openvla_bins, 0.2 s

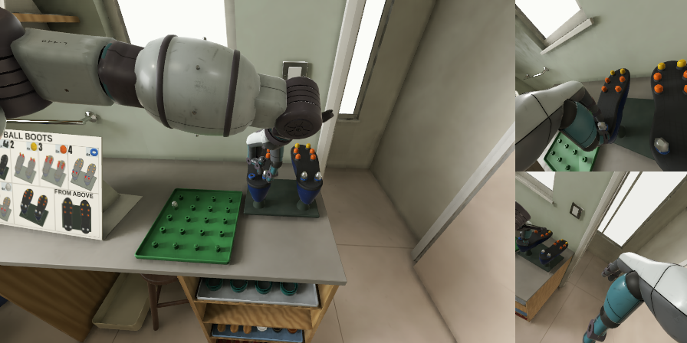R 449 -82 190, 0 81 59, 5 -59 81, 119, tips 21 -14 152, 30 130 154, 6 130 155. L 20 4 577, 1 80 60, 62 46 -63, 10, tips 22 -37 153, 24 -79 155, 8 -54 92. Base. Head 3 36. Camera 514, 0 -81 -59

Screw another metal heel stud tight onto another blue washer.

128 128 128 128 128 128 255 128 128 128 128 128 128 128 128 128 129 129 127 128 66 84 20 128 128 128 128 128 128 128 128 128 128 128 128 128 128
